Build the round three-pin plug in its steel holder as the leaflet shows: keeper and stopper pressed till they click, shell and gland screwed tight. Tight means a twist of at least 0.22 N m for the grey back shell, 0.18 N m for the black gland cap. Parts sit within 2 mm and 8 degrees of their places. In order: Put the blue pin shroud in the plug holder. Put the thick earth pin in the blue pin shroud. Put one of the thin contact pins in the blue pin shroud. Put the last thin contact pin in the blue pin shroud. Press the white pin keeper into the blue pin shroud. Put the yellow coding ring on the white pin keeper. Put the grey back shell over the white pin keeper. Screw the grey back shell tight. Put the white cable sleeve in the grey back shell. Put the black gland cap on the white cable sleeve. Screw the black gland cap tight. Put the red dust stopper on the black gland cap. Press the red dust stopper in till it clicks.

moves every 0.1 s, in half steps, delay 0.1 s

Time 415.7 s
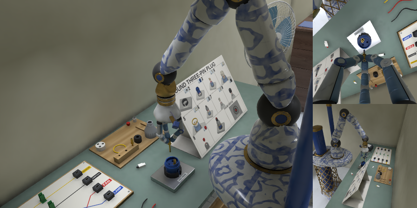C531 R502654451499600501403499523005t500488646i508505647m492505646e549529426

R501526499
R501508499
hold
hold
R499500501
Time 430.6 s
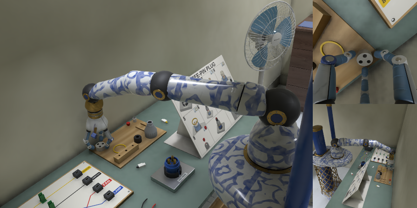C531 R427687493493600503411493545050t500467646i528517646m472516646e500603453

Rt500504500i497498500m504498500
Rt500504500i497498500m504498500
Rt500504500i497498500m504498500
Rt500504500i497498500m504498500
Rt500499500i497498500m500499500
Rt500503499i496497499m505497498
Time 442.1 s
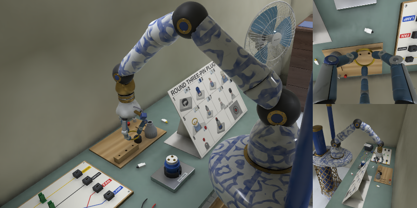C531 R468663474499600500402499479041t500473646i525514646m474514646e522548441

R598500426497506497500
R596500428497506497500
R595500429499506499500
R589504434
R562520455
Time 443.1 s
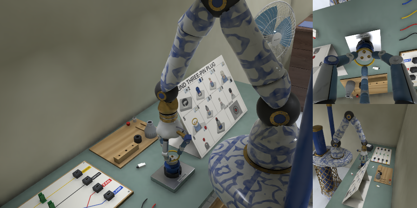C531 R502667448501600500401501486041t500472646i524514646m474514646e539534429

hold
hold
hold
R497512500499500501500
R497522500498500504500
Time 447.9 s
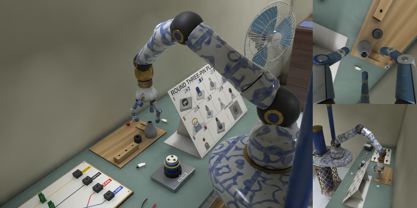C531 R481669512500600499428500569085t500449647i543525647m457526647e520560457

hold
hold
hold
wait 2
R501512499t500505500i496498500m504497500
R501528499501500499500
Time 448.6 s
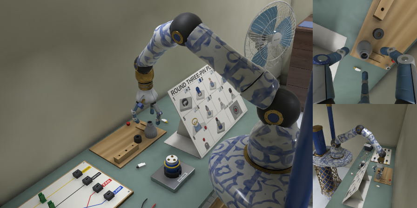C531 R481671512499600500428500569085t500449647i543525647m457526647e520561457

R501542499t500505500
R500548497t500505500i496497500m504497500
R501548499t500505500i496497500m504498500
R500542500t500505500i495497500m505498500
R500530500500500500500t500505500i495497500m505498500
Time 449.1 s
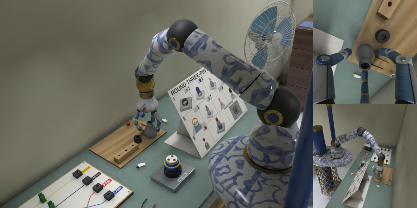C531 R481682511500600500428500569071t500457647i538522647m462522647e517566460

R500516500t500505500i495497500m505497500
R500506500t500505500i495497500m505497500
Rt500505500i495497500m505497500
Rt500505500i494497500m505497500
Rt500505500i494497500m505497500
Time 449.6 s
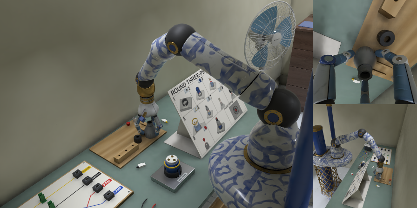C531 R481686511500600500428500569056t500464647i531518647m469518647e516569461

Rt500501499i498499499m501499499
Rt500509497i488493495m511493496
R500496500t500517494i478487490m521488491
R500476500500498500500t500523491i472483485m528484486
R500450497500490500500i473484486
R498426489500464500500m527485487
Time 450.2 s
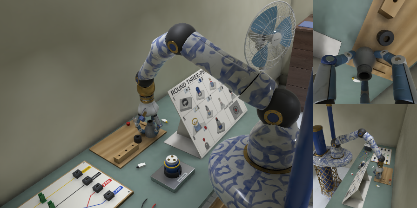C531 R481684511500600500428500569049t500467646i528516646m472516646e516568460

R495412480500438500500
R493416468499422499500i473483487
R493432456499414499500
R488450441500410500500
R486466430499410499500e519466470
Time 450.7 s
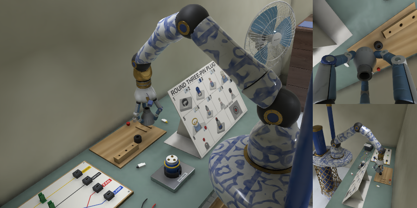C531 R479664504500600500402500518049t500467646i528516646m472516646e525553455

R485482423499410499500
R486494421499412499500
R496498420500412500500
R505498418500410500500
R517498420499410499500
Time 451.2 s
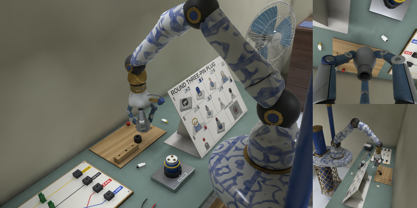C531 R476659484500600500422500437049t500467646i528516646m472516646e530545448

R528500424499412499500
R539500430499412499500
R550500436499412499500
R557500441499412499500
R561500445500412500500
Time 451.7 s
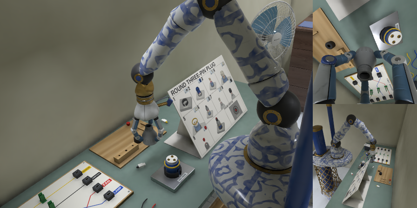C531 R485659463500600500497500400049t500467646i528516646m472516646e539538444

R567500443500418500500
R568504444499430499500
R548520460499456499500
R525534480499482499500
R507524493
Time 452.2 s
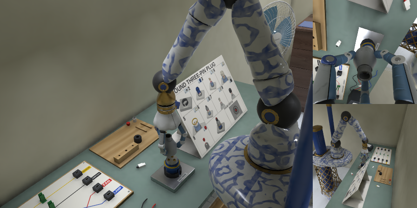C531 R501661449499600501560501420049t500467646i528516646m472516646e548532440

R501508499499500499500
hold
hold
hold
hold
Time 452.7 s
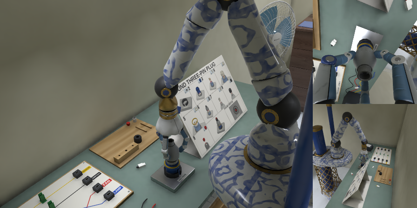C531 R502664448500600500562500421049t500467646i528516646m472516646e546533441

hold
R500510500
R500520500501500501500i474482487
R500520500
R500516500
R500512500
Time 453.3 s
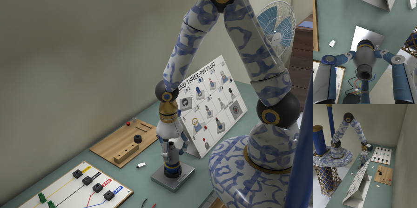C531 R502668448500600500562500421049t500467646i529516646m473516646e544535442

R500508500
R500506500
R500504500
R500502500
hold
hold
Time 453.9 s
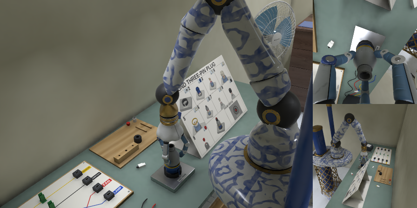C531 R502670448500600500562500421049t500467646i529516646m473517646e541536443

R500500500500520500500t500521492i474484487m524484488
R500500500500544500500i475484488m523485489
R500500500500574500500t500520493i476485489m522485490e486498472
R499500501500602500500t500519493
R500502500503614500500m521486490
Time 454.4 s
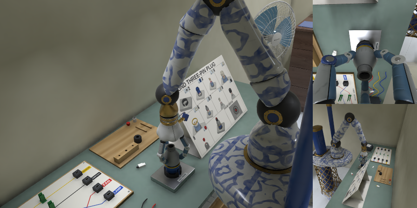C531 R502670448500600501523501403049t500467646i529516646m473516646e540535440

R500502500503616500500i477486490m521486491
R500502500500616500500
R499502501500616500500
R499502501500616500500t500518494m520486491
R500502500500616500500
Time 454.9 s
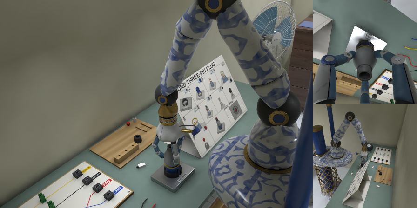C531 R502670448501600501423502436049t500467646i529516646m473516646e537535432

R500502500500616500500
R500502500500616500500
R500502500501616499500
R500502500501614499500e485506465
R501502501501614501500
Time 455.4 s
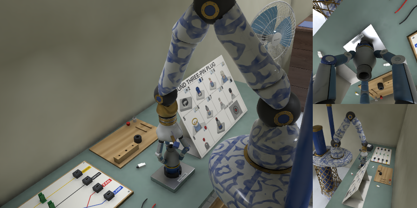C531 R502670448502600500408502540049t500467646i529516646m472516646e533536425

R501502501501616501500
R500502500500616500500
R500502500500616500500
R501502501501616499500i479486491e484512461
R500502500501616499500
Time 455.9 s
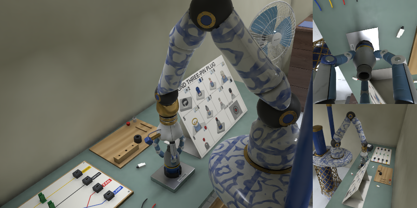C531 R502670448501600499495501600049t500467646i528516646m472515646e530538417

R500502500501616499500
R503502500501616501500
R503502500503616500500
R503502500501610499500e480522456
R500502500500586500500
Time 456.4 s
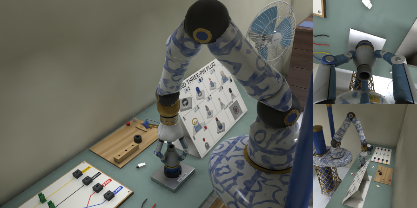C531 R502670448500600500587500550049t500467646i529516646m472516646e527542407

R500502500500558500500
R501502501500530500500
hold
hold
R500500500t500514495i483490493m515490494
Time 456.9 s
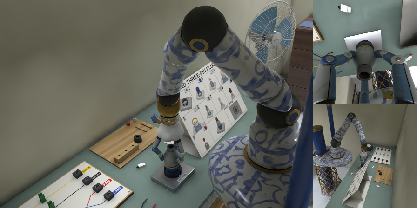C531 R502670448499600500599501514049t500467646i529516646m472516646e524544402

Rt500505499i494496499m505497499
R500500500501490499500t500499500i501500500m499500500
R500500500501480499500t500499500i501500500m499501500
R500500500499456499500t500498500i502500500m499501500
R500500500499430499500t500498500i502500500m499501500
R499500501500408500500t500496500i503501500m498502500
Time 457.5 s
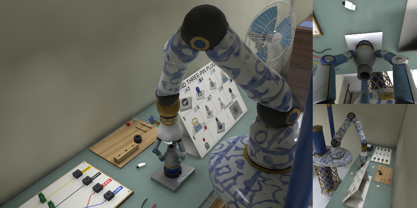C531 R502670448500600500595500531054t500465646i531517647m470517646e525543403

R500498500500392500500t500497500m498502500
R500498500500386500500t500499500m498501500e515486532
R499500501500384500500i501501500
R499500501500384500500i501501500m499501500
R500498500499384499500t500499500
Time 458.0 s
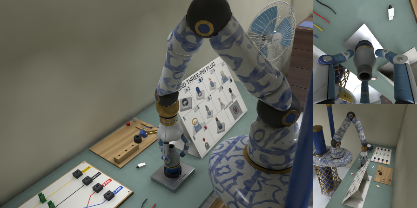C531 R502670448501600501524499597060t500462646i533518647m467519646e529539412

R501498499499384499500t500499500i500501500
R500500500499384501500
R500500500497386500500
R499498501499386499500
R500500500500384500500
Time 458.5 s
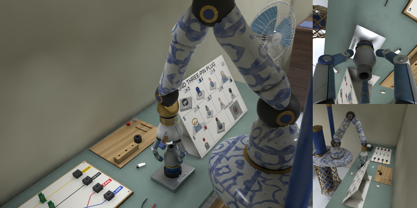C531 R502670448501600500424500565061t500461646i534519647m467519646e533536422

R500500500500384500500
R500500500499384499500e509498525
R500500500499386499500
R500500500500386500500
R500498500500384500500
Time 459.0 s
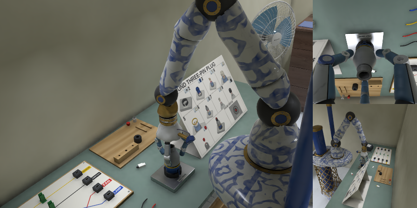C531 R502670448501600501408501461061t500461646i534519647m467520646e536536430

R500500500499384499500
R500500500499384499500
R500500500499386499500
R503500500500386500500e510500523
R501500501499390501500
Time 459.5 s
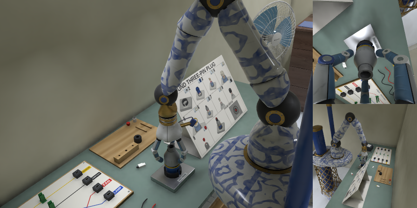C531 R502670448501600501494501400061t500461646i534519647m467520646e539536438

R500500500500402500500
R500500500500440500500
hold
R500500500500498500500
hold
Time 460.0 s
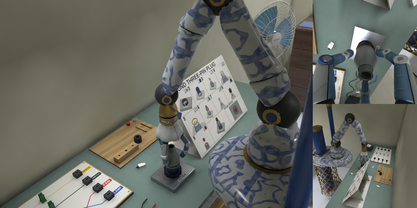C531 R502670448501600501559500420061t500461646i534519647m467520646e541536443

Rt500503500i497498500m502498500
R500498500500506500500t500505500i495497500m504497500
R500498500500512500500
R500500500500518500500t500505500i499500500m504498500
R500500500500526500500t500505500m501500500
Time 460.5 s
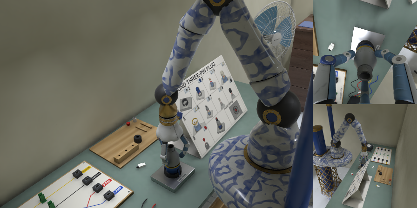C531 R502670448501600501555500416054t500465646i531517647m470517647e540536442

R500500500500546500500t500502500
R500500500500570500500t500505499i489494497m508494498
R500502500500592500500t500511496i480489493m516490494
R500502500500608500500t500517493i474485489m522487490e486498469
R500500500501614501500m521489491
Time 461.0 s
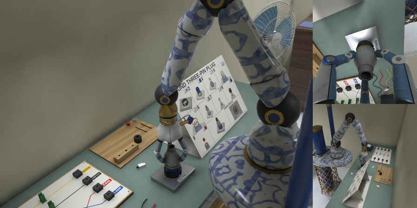C531 R502671448501600500494500400050t500468646i530517647m472516646e539536439

R500500500501616501500i476487490
R500500500500616500500
R499500499500616500500
R499500499500616500500
R500500500500616500500
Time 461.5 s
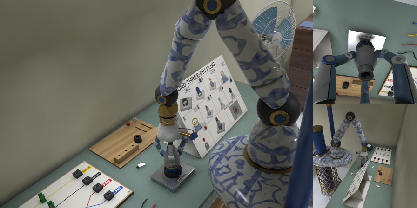C531 R502671448501600500408501461049t500468646i530517647m473516646e536536431

R499500501501616501500
R497500500501616501500e486506464
R499502499500616500500
R500502500500614500500i476486490m521491492
R500500500501614501500
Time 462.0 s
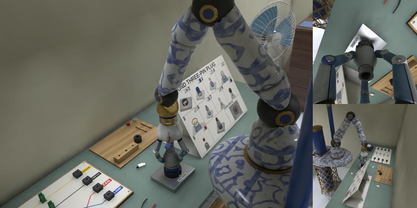C531 R502671448501600500424501565049t500468646i530517646m472515646e532537422

R500500500503616500500
R499502501500616500500
R499502501500616500500
R500500500501616501500e483516457
R500502500503616500500
